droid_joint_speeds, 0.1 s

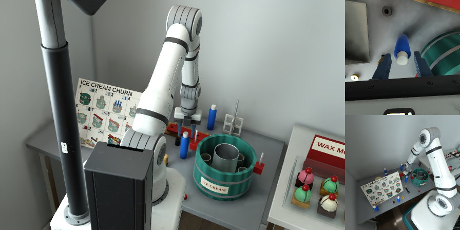R joints 10 43 117 0 20 -15, 513 -78 878, 0 0 -100, 9 -100 0, 44. Torso joints 599. Base. Camera -675 -181 1852, 80 11 -59, 18 -98 6

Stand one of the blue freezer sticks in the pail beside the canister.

[0.00, 0.02, -0.01, 0.00, 0.00, 0.00, 0.85, 0.000, 0.000, 0.000, 0.00]
